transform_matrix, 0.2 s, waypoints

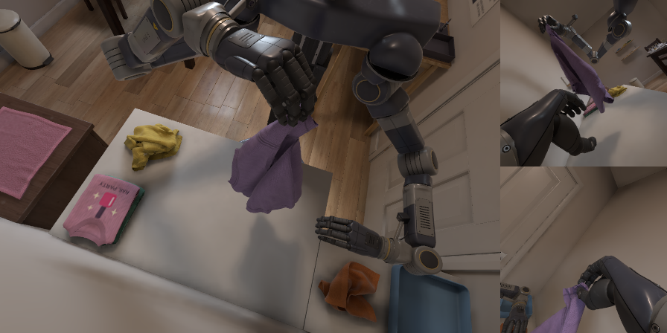R 420 38 1342, 27 72 -65, 22 61 76, 2, tips 16 42 122, 21 59 125, 4 60 124, -13 56 122, -27 58 110. L 451 242 951, 2 -71 -71, -2 71 -71, 55, tips 15 -12 124, 21 -82 125, 4 -82 125, -13 -83 122, -28 -85 109. Base. Camera 657 34 1615, -41 -9 -91, -37 92 7
right matrix: -0.938 0.223 0.266 0.420 0.347 0.606 0.716 0.038 -0.001 0.764 -0.645 1.342; gripper: 0.002; thumb: 0.016 0.042 0.122; index: 0.021 0.059 0.125; middle: 0.004 0.060 0.124; ring: -0.013 0.056 0.122; little: -0.027 0.058 0.110
left matrix: -1.000 -0.020 0.023 0.451 -0.030 0.706 -0.708 0.242 -0.002 -0.708 -0.706 0.951; gripper: 0.055; thumb: 0.015 -0.012 0.124; index: 0.021 -0.082 0.125; middle: 0.004 -0.082 0.125; ring: -0.013 -0.083 0.122; little: -0.028 -0.085 0.109
base: 0.000 0.000 0.000

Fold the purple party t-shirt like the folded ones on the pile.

right matrix: -0.928 0.240 0.284 0.422 0.372 0.600 0.708 0.039 0.000 0.763 -0.646 1.341; gripper: 0.001; thumb: 0.016 0.046 0.121; index: 0.021 0.056 0.123; middle: 0.004 0.059 0.124; ring: -0.013 0.057 0.122
left matrix: -1.000 -0.022 0.021 0.452 -0.030 0.719 -0.694 0.243 0.001 -0.695 -0.719 0.950; gripper: 0.056
